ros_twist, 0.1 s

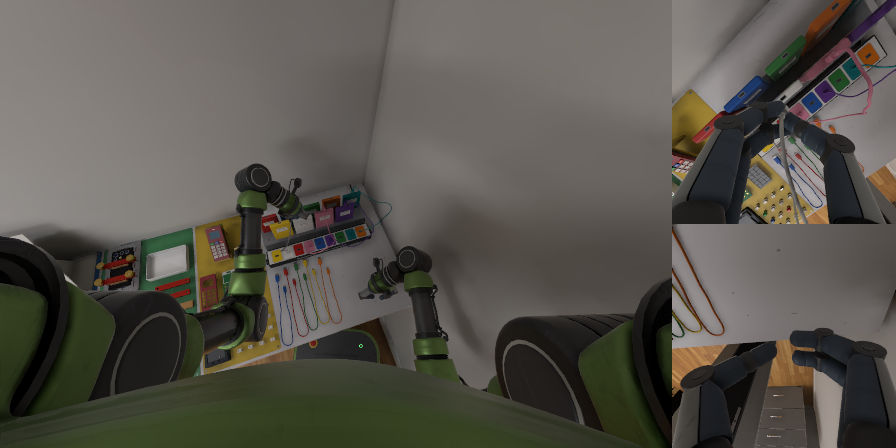R 284 -125 89, -15 4 -99, 30 -95 -8, 13, tips 0 -16 130, 12 14 130, -12 15 131. L 523 156 217, 26 -10 -96, -43 -90 -3, 0, tips 0 4 143, 12 -7 146, -12 2 142. Base. Head 3 62. Camera 99 4 953, 47 2 -88, 5 -100 0

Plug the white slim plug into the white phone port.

right_twist: {linear: {x: -0.001, y: -0.041, z: -0.024}, angular: {x: -0.06, y: -0.21, z: 0.10}}
right_gripper: {position: 0.013}
right_thumb: {thumb_x: 0.000, thumb_y: 0.000, thumb_z: 0.000}
right_index: {index_x: 0.000, index_y: 0.000, index_z: 0.000}
right_middle: {middle_x: 0.000, middle_y: 0.000, middle_z: 0.000}
left_twist: {linear: {x: -0.003, y: -0.001, z: 0.002}, angular: {x: 0.00, y: 0.00, z: 0.00}}
left_gripper: {position: 0.000}
left_thumb: {thumb_x: 0.000, thumb_y: 0.000, thumb_z: 0.000}
left_index: {index_x: 0.000, index_y: 0.000, index_z: 0.000}
left_middle: {middle_x: 0.000, middle_y: 0.000, middle_z: 0.000}
cmd_vel: {linear: {x: 0.000, y: 0.000}, angular: {z: 0.00}}
head: {pan: 0.00, tilt: 0.00}
